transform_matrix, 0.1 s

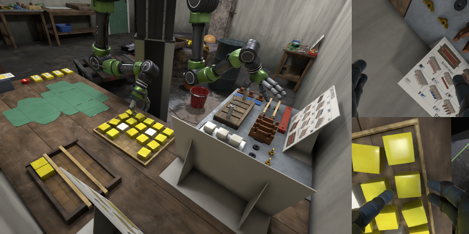R 260 -62 68, 0 0 -100, -72 70 0, 50, tips 0 -34 145, 12 33 147, -12 33 147. L 416 548 287, 61 56 -56, -77 25 -59, 126, tips 0 75 145, 12 -74 147, -12 -74 147. Base. Camera 1061 21 622, -80 12 -58, 7 99 11
right matrix: -0.697 -0.717 -0.003 0.260 -0.717 0.697 0.001 -0.062 0.001 0.002 -1.000 0.068; gripper: 0.050; thumb: 0.000 -0.034 0.145; index: 0.012 0.033 0.147; middle: -0.012 0.033 0.147
left matrix: 0.188 -0.770 0.609 0.416 -0.790 0.250 0.560 0.548 -0.584 -0.587 -0.561 0.287; gripper: 0.126; thumb: 0.000 0.075 0.145; index: 0.012 -0.074 0.147; middle: -0.012 -0.074 0.147
base: 0.000 0.000 0.000

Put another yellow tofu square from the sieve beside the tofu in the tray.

right matrix: -0.697 -0.717 -0.003 0.259 -0.717 0.697 0.003 -0.062 0.000 0.004 -1.000 0.050; gripper: 0.051; index: 0.012 0.034 0.147
left matrix: 0.188 -0.770 0.609 0.416 -0.790 0.251 0.560 0.548 -0.584 -0.586 -0.561 0.287
